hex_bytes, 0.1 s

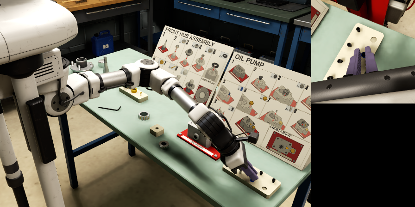R 308 676 709, 65 75 -11, -15 -1 -99, 11. Base. Camera 717, 0 51 86, 100 -1 0

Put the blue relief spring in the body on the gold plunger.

8377F57B9800800800FFF800800800
